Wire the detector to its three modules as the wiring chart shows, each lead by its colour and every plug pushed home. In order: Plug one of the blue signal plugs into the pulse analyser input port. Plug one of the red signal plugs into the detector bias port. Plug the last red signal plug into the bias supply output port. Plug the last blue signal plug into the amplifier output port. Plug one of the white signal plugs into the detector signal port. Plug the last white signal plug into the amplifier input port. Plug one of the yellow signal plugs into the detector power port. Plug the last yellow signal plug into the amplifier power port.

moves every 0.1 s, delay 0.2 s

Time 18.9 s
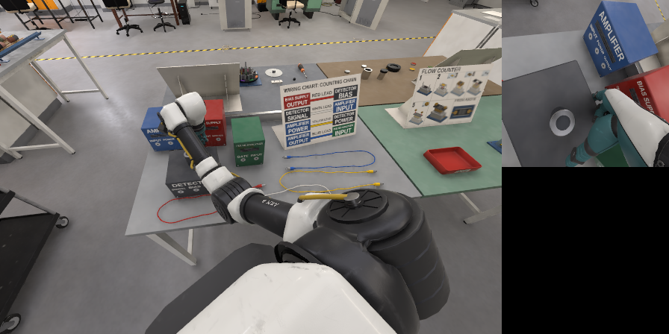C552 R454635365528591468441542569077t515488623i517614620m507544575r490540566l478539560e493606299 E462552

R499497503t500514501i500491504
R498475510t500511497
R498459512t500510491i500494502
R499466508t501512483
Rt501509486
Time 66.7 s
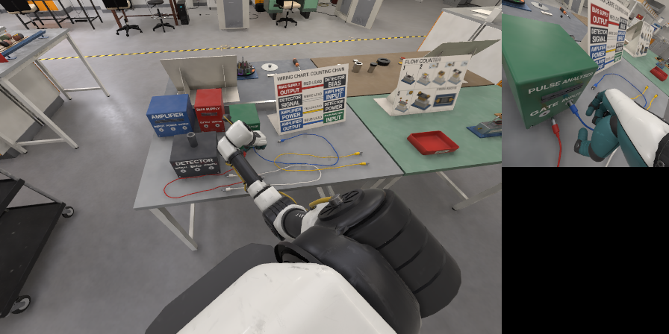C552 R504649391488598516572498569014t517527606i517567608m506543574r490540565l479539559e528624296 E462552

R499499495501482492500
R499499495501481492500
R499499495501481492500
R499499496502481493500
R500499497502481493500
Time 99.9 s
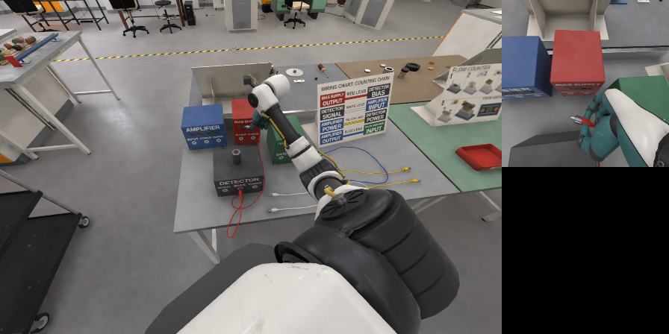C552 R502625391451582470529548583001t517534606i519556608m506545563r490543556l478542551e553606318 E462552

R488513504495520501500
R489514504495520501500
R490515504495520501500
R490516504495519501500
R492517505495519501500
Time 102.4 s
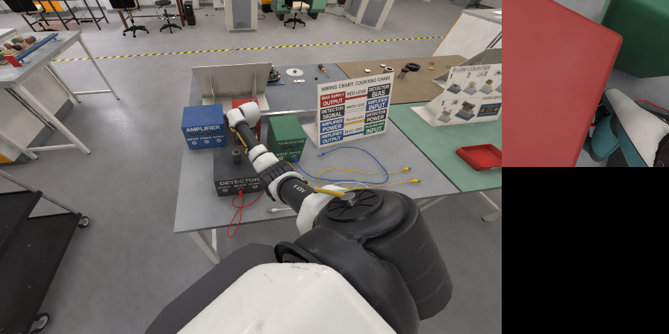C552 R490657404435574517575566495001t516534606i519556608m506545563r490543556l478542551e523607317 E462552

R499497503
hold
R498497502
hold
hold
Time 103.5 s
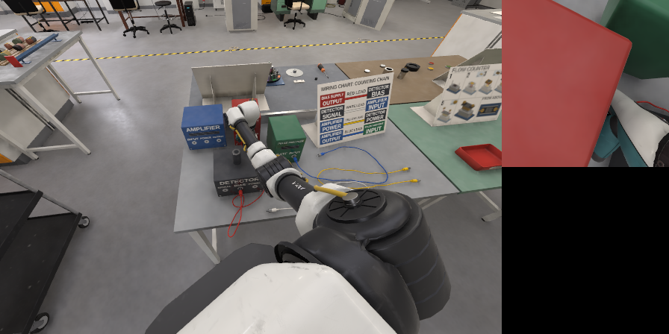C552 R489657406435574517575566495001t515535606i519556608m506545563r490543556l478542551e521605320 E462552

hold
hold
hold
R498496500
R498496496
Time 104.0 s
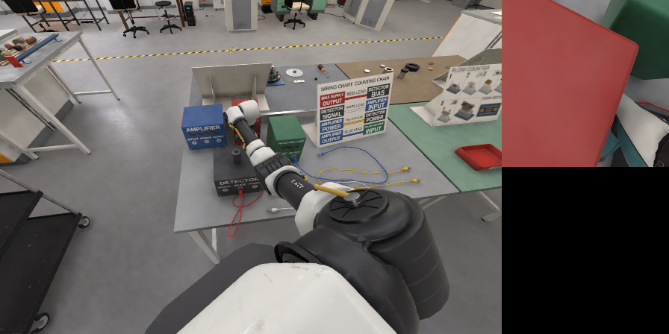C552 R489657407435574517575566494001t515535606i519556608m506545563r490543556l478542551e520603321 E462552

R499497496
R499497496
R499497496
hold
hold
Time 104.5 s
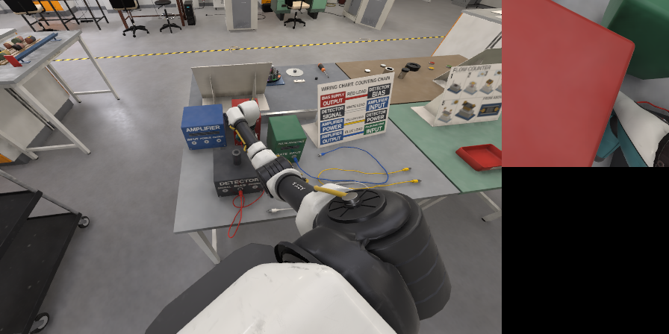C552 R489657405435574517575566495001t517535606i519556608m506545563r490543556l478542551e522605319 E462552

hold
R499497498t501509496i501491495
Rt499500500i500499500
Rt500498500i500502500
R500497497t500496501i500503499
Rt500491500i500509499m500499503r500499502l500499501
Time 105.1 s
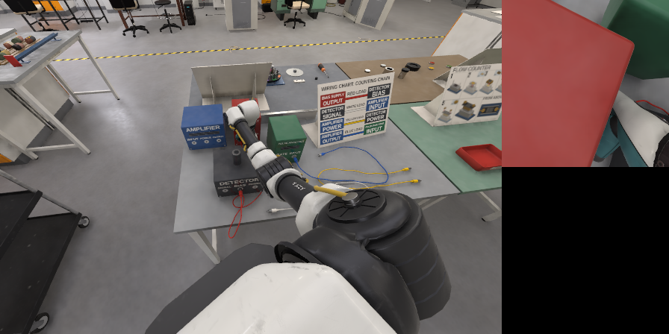C552 R489657405435574517575566495002t517534606i518557609m506545563r490543556l478542551e522605319 E462552

R502495497i499510499m500499507r501496503l500499504
R507486495501499500500t500498499i499507499m500498507r500499505l500499503
R511475492502498501500i499501500m500500506r500499503l501499505
R510460492504494502500t501502500m500500505r500501505
R505448493507490502500l500500503
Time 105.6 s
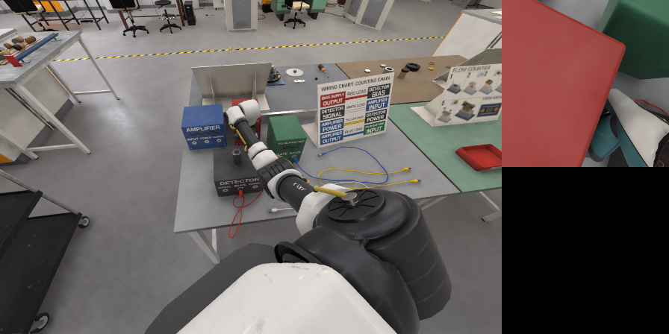C552 R490655405435574517575566496015t517525606i518568607m506543569r490540559l478540554e523606318 E462552

R502441494509486502500i500499500r500501503l500500502
R501441492509484501500r500500502
R503445491509483500500
R505449489510482499500r500499501l501499501
R507456488510482498500r500499501
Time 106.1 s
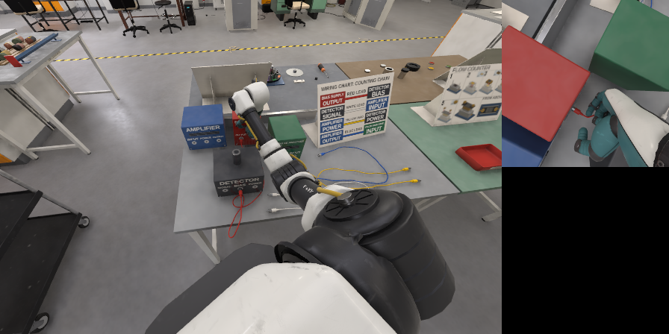C552 R493631402430570514572568516013t518527606i517567608m506543574r490541564l478540559e533608318 E462552

R509463487509482497500
R512470489508481496500
R516478491507481495500
R520487494506482494500
R525494497505482493500
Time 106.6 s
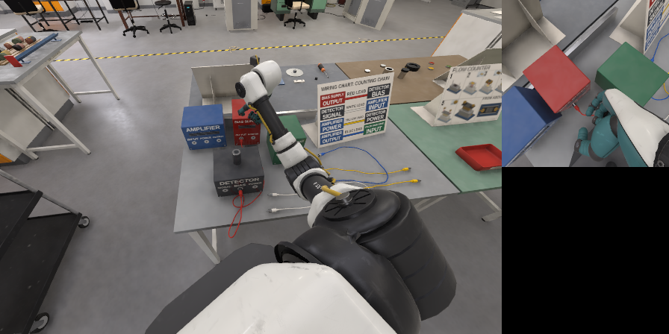C552 R497611396431572504564560548013t518528606i517567608m506543574r490540566l479539560e544605320 E462552

R532503501504482492500
R538509504503482491500
R545514508502482491500
R549516510502483492500
R553515512502485492500
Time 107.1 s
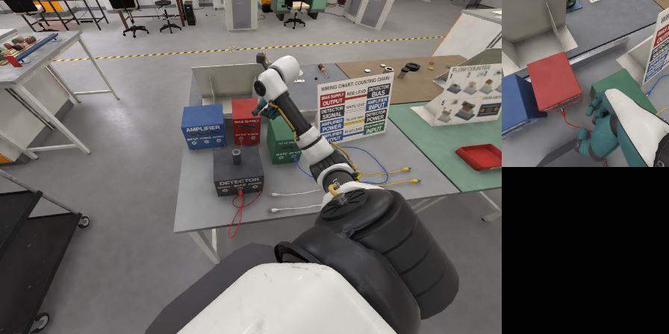C552 R511611396441580490553548570013t518528606i517567608m506543574r490540566l479539560e562599320 E462552

R553512512502485493500
R554507512502484494500
R553503511503484495500
R549500509504482495500
R542499506505481496500
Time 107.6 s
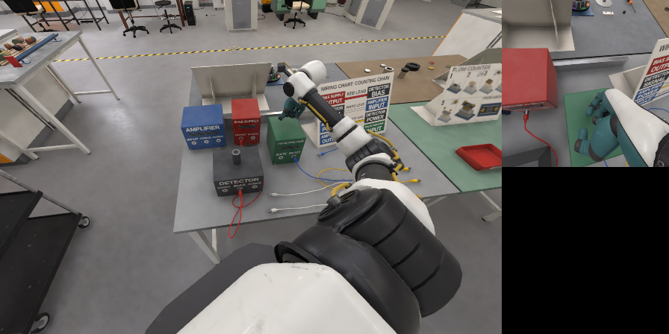C552 R536618402456587477536540584013t518528606i517567608m506543574r490540566l479539560e582586318 E462552

R534501503505480498500
R528504501505481500500
R523510499505481501500
R521516497505481501500
R520523494506482502500
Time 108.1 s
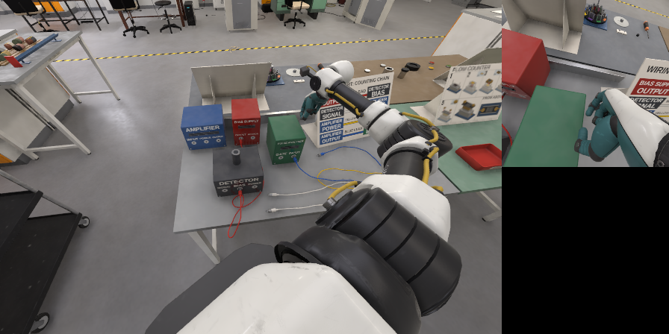C552 R557620405469591472508532594013t518528606i517567608m506543574r490540566l479539560e592570317 E462552

R520528492507483503500
R522532491508485503500
R524534490510488502500
R527537489511490501500
R531538488511492499500
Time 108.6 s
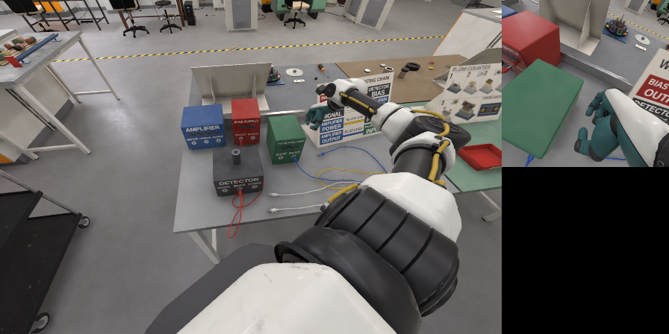C552 R568632404473592473478522595013t518528606i517567608m506543574r490540566l479539560e595567315 E462552

R534540486511494498500
R535540486511496496500
R530538486509498495500
R521532488507499496500
R511519492
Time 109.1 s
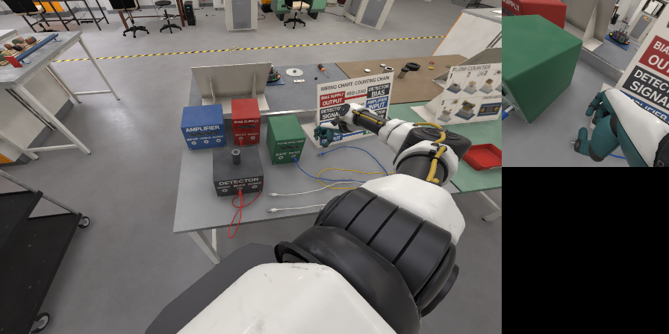C552 R584653400477596487466505594013t518528606i517567608m506543574r490540566l479539560e597571311 E462552

hold
R499498498500500499500
R498497498
hold
R499501498
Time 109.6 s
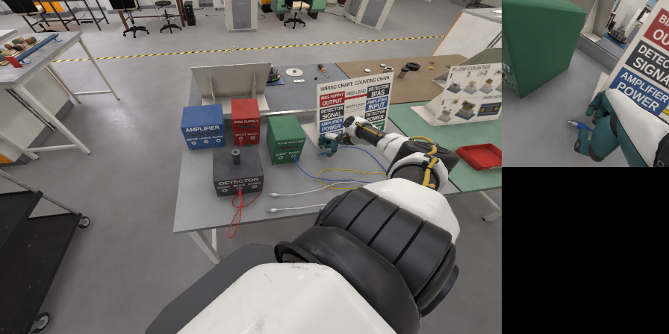C552 R590662398480598493465500594013t518528606i517567608m506543574r490540566l479539560e596578309 E462552

R499506499
R499511499
R498513499
R498511498
R497508498
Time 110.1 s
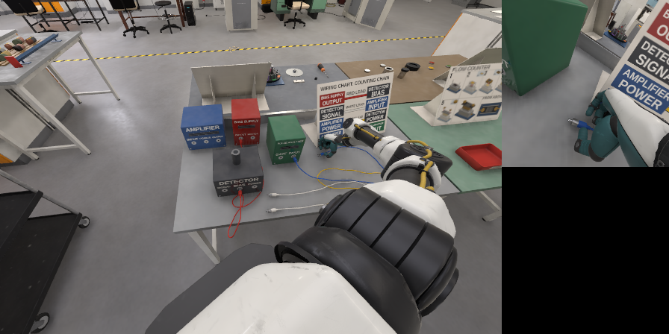C552 R590665398480598493465500594013t518528606i517567608m506543574r490540566l479539560e594581309 E462552

R498503498
hold
hold
R498498498
Rt500499500
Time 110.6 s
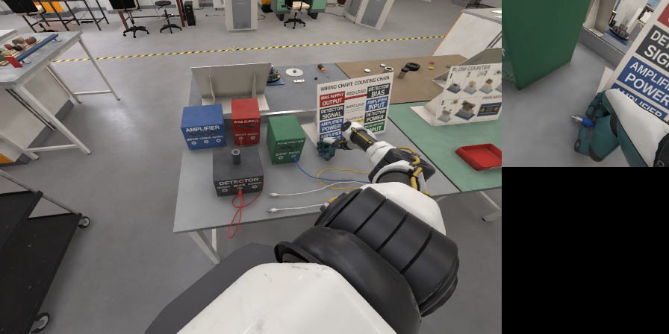C552 R590669398480598493465500594012t518528606i517567608m506543574r490540566l479539560e591586310 E462552

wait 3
Rt500504500i501495500
hold
Ri501495500
R498497498t500503500i500495500
Ri500495500
Rt500502500i500495500
Rt500498500i500499500
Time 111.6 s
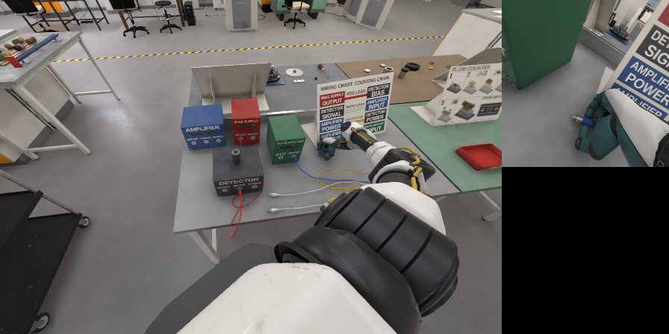C552 R590670398480598493465500594006t518531606i518561608m506543574r490540566l479539560e591586310 E462552

Rt500502499i500497498m500500499r500500499l500500499
Rt501506497i501494496m500500497r500500497l500500497
Rt501509496i502493496l501500497
Rm500500497r500500497
Rt501508497i502491496m500500497r500500497l501501497
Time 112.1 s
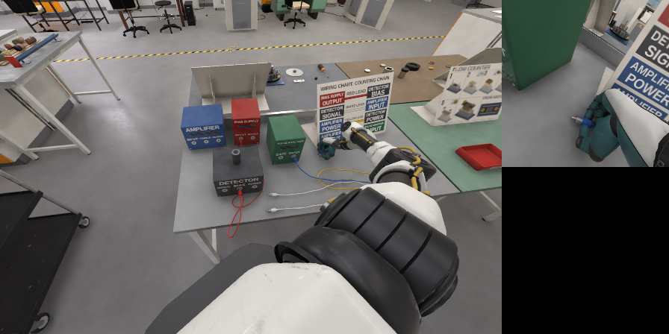C552 R590669398480598493465500594003t518533606i518557607m507543573r490540565l479539558e591586309 E462552

Ri501491496m500500497
Rm500500497r500500497l500500498
Rm500500497r500500497l500500498
R498495498t501510495i501489494m500500497
R498484500499501501500t501513493i502486492m500500497r500501498l500501498
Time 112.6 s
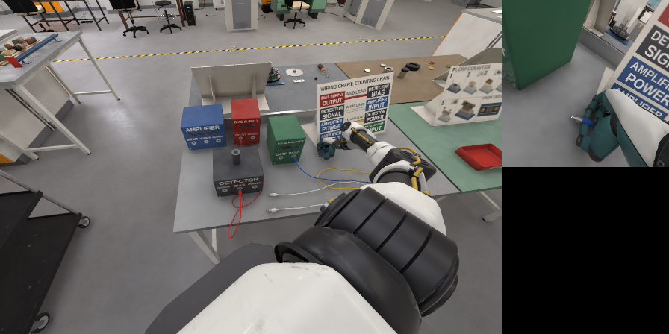C552 R590669398480598493465500594001t518534606i519557608m507543568r490540560l479539554e591586309 E462552

R498469503497502502500t501514493m500501498
R494454507494502503500t501515492i503485491l500501499
R489445508491502505500m500501499r499501499l500501499
R485441509489503506500m500501499
R485440508488504506500r499501499l500501499
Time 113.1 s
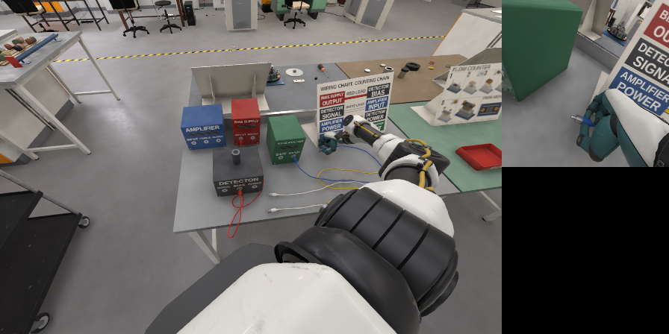C552 R589660399478597489467503594001t518535605i519557608m507544564r491541557l479540552e594579310 E462552

R486440506487505506500
R488439504488506505500
R489440501488507505500
R490439500489508504500
R490440499490509504500
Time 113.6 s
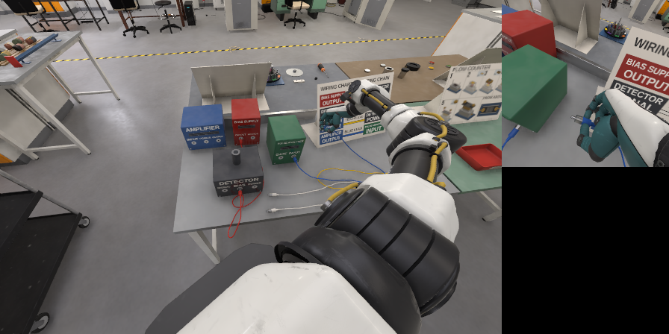C552 R583632403467590472473519594001t517535605i519557608m507545563r490542556l478542551e594567316 E462552

R490439498491509503500
R488441497492509503500
R487441498494510503500
R484441498496511503500
R482441497497511504500t503514493r500501499
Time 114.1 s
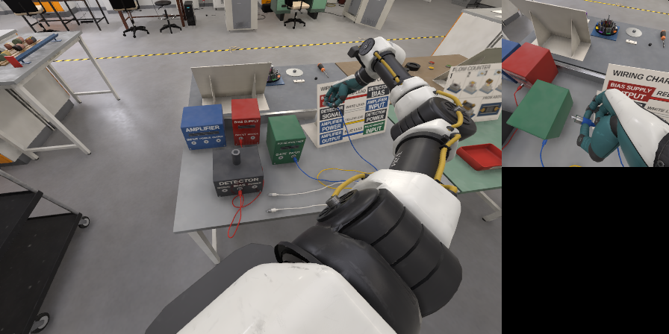C552 R578602404457583463486534593001t517535605i519557608m507545563r490542556l478542551e593559318 E462552

R479443496498511504500
R477445497499511504500
R472448497500513504500
R467452497500514504500
R465464497500513503500
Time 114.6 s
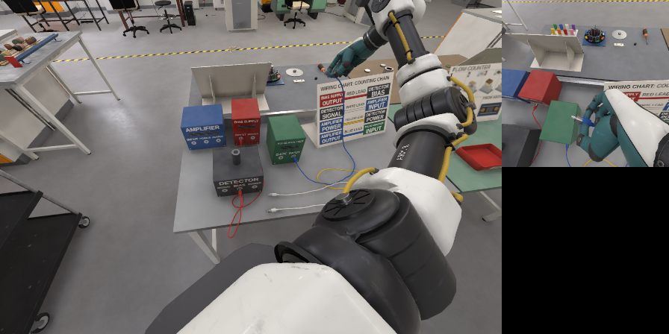C552 R569574405446578469502538592001t518535605i519557608m507545563r490543556l478542551e592555320 E462552

R465474498499512503500
R476487498499508502500
hold
hold
hold
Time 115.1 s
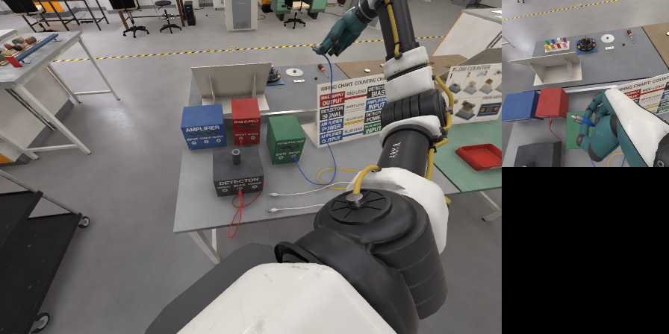C552 R554558404437575481519539590001t518535605i519557608m507545563r490543556l478542551e587558324 E462552

hold
hold
hold
R498500498
hold
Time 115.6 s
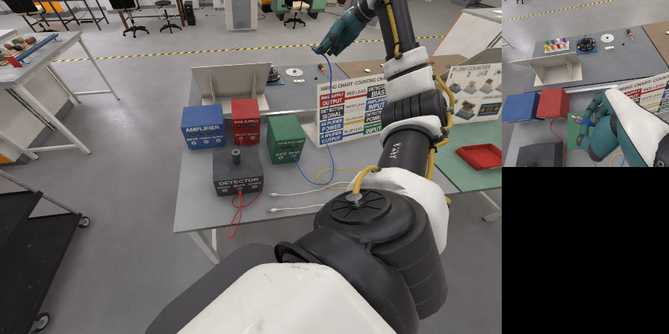C552 R554558404437575481519539590001t518535605i519557608m507545563r490543556l478542551e587558324 E462552

hold
hold
hold
B502504500
B508514500
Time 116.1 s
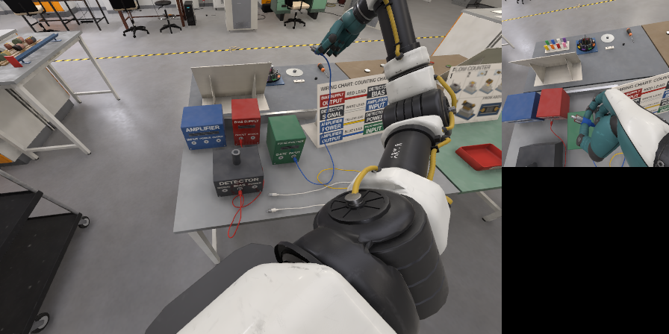C552 R553558404437575481519539590001t518535605i519557608m507545563r490543556l478542551e588558323 E462552

B515527500
B522539500
R490497498 B527549500
B530555500
B531556500
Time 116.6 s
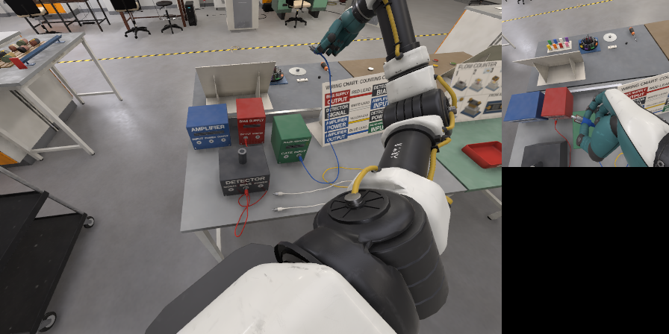C552 R552558404437575480519539590001t518535605i519557608m507545563r490543556l478542551e585558323 E462552

B530553500
B527549500
B522540501
B516529501
B508515500
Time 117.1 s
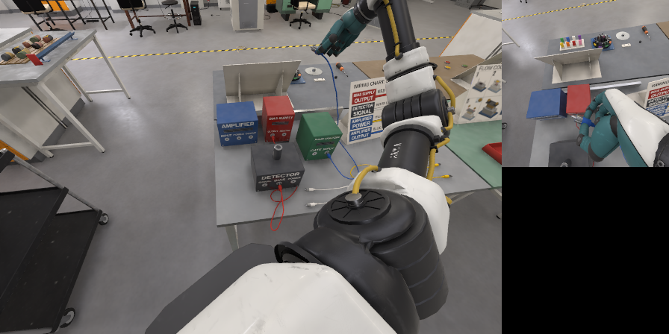C552 R554558405437575480519539590001t518535605i519557608m507545563r490543556l478542551e589558324 E462552

hold
hold
hold
hold
hold
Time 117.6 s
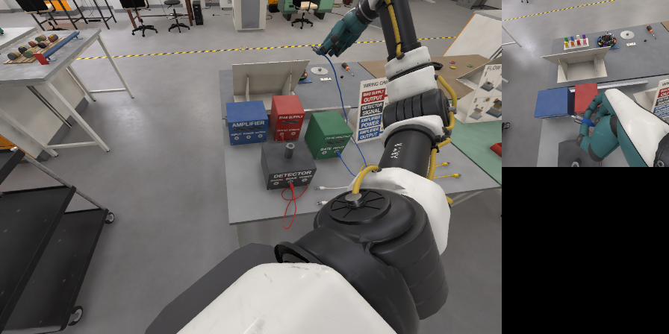C552 R555558405437575481519539590001t518535605i519557608m507545563r490543556l478542551e589557323 E462552

hold
hold
hold
hold
R498499498
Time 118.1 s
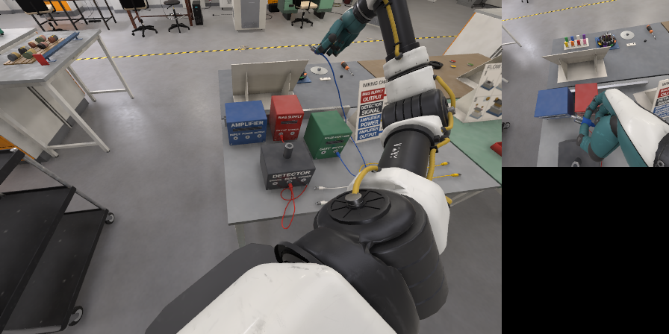C552 R553558404437575481519539590001t518535605i519557608m507545563r490543556l478542551e588558323 E462552

R487502498498504500500
R475507498495508500500
R465519498492511499500
R461529499490512499500
R463539500489513498500
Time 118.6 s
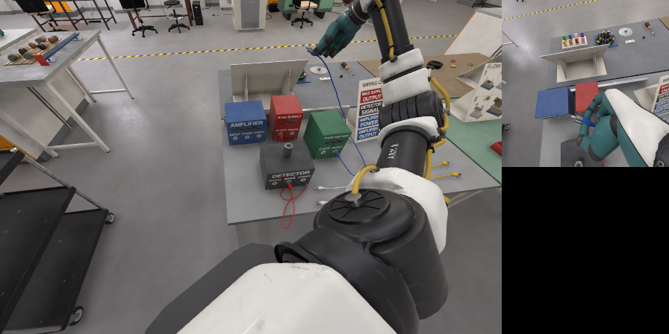C552 R549559404436574481523542588001t518535605i519557608m507545563r490543556l478542551e586560325 E462552

R468544500488512498500
R472547498488512498500t503514494i503485490
R475549497488512499500
R478548497489513499500
R480549497490514499500
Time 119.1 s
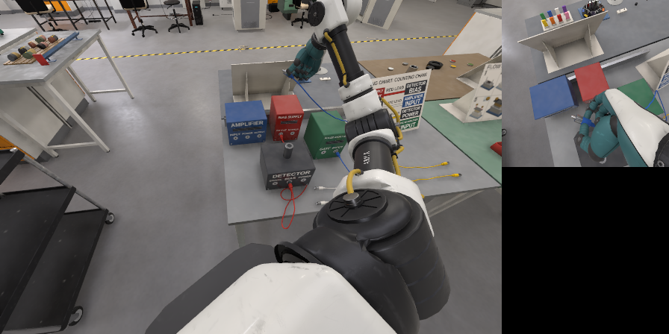C552 R533579404434573481542556572001t518535606i519557608m507545563r490543556l478542551e574574329 E462552

R481551498490515498500
R483551499491515498500
R484552499491516499500
R486552500492517499500
R488550501493517499500
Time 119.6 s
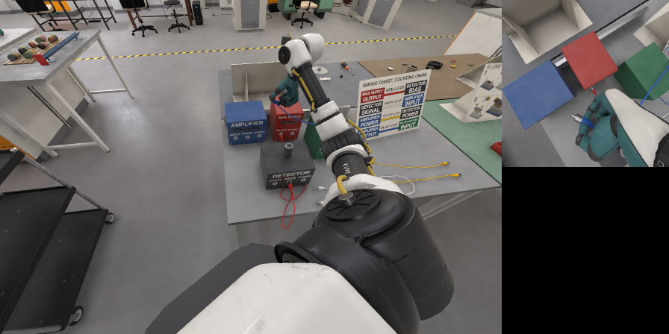C552 R523604404432571484557566549002t519534606i519556608m507545563r490543556l478542551e563588327 E462552

R488551502493518499500
R489551501494518498500
R489551501495518498500
R490552500496517497500
R491550500497516497500
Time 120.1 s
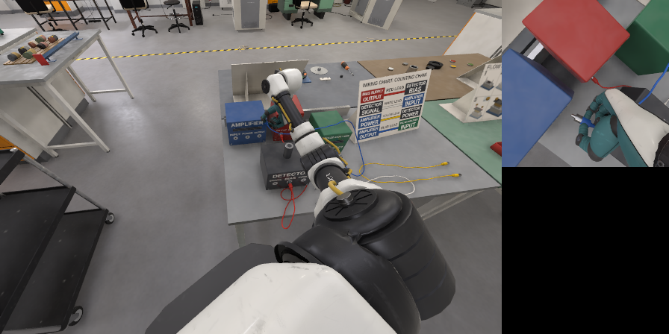C552 R517630405430571496569569521002t519534606i519556608m507545563r490543556l478542551e551599324 E462552

R492546498498513497500t500515493
R494538498499509497500
R497522498500505498500
hold
hold
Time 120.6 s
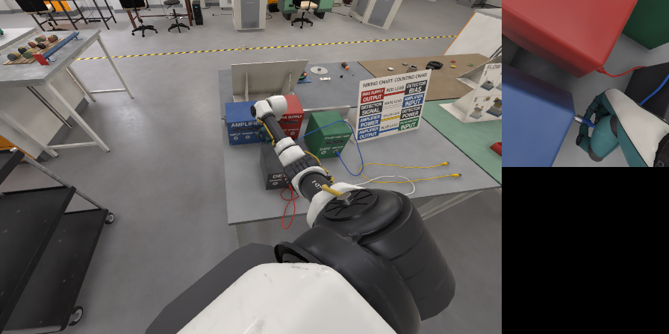C552 R513655406434574508574567500001t518534606i518557608m507545563r490543556l478542551e540605321 E462552

hold
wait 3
R501497499
hold
hold
hold
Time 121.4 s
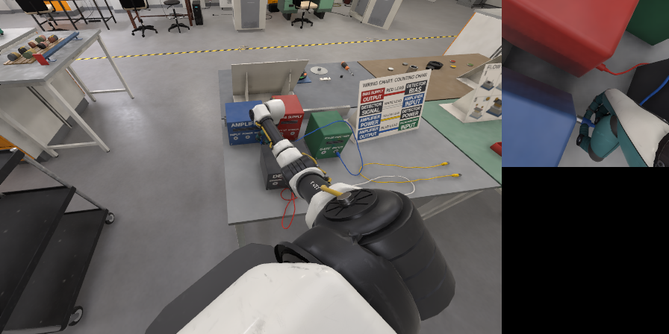C552 R513657406434575510575566498001t518535606i518557608m507545563r490543556l478542551e539605320 E462552

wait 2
R500498501504498501500t502516492i504484489
R500498503507495501500i504483489
R500499503506496501500t502517491
R499498504
R499498505501500500500
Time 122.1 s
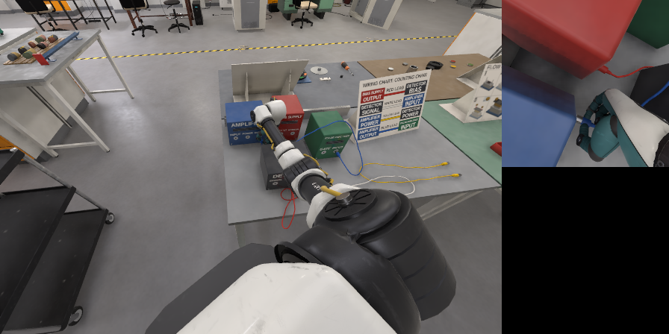C552 R513657408433574511574567505001t518535606i519556608m507545563r490543556l478542551e541606320 E462552

R498497505
R498497504
R499497505
R499497504
hold
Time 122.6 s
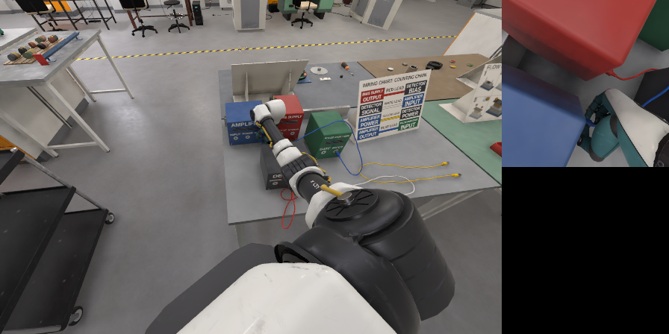C552 R513657410433573512574567506001t517535606i519557608m507545563r490543556l478542551e539605321 E462552

hold
R496497503
R493496504
R493496505
R495496506
R496496507
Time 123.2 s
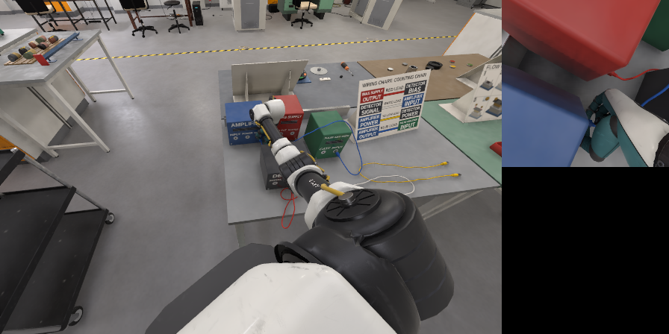C552 R512657411433573512574567506001t516535606i518557608m507545563r490543556l478542551e537604322 E462552

R496496507
hold
hold
hold
R496496501t505516492
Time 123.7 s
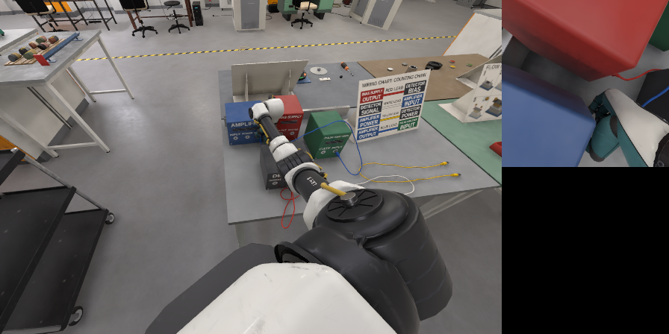C552 R511657412433573512574567505001t516535605i518557608m507545563r490543556l478542551e535602324 E462552

R497496497
R497497496
R497497496
hold
hold
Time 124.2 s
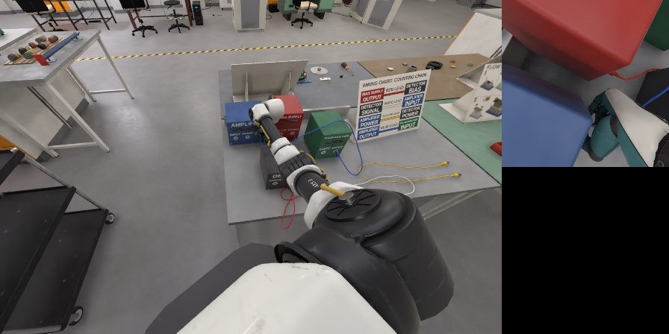C552 R512657411433573512574567506001t519535606i519557608m507545563r490543556l478542551e537604322 E462552

hold
hold
R498498499t501508496i502491495
Rt499500500i500499500
R499497499t500498500i500502500
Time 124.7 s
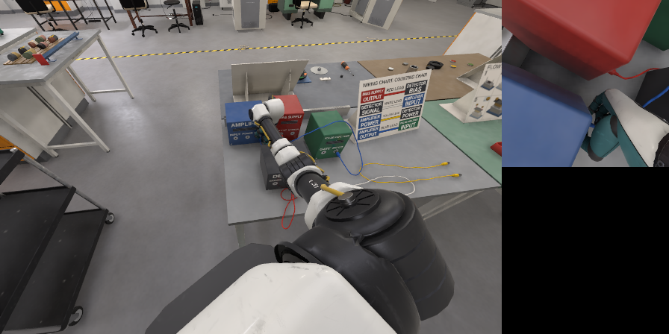C552 R511657410433573512574567506001t519535606i519557608m507545563r490543556l478542551e538604321 E462552

Rt500496500i499503499
R500497498t499490500i499511499m500499503r500499502l500499501
R501495497t498491499i498514499m500499507r500498506l501498505
R507489493500498499500t498493501i499511500m500498507r500499504l500499504
R511483489500495497500i500503500m500500506r500499503l501498504
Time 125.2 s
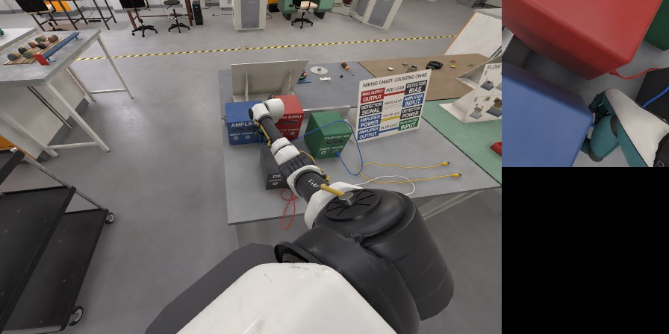C552 R511657411433573512574567506010t519529606i518563608m507545563r490542556l478542551e537604322 E462552

R509481488499491493500m500500505r500499505l500499504
R502484490499487490500i500498500l501499504
R497486493499485488500r500501503
R495488494500484488500r500500502
R497490494502485488500t500501499r500500501l500500501
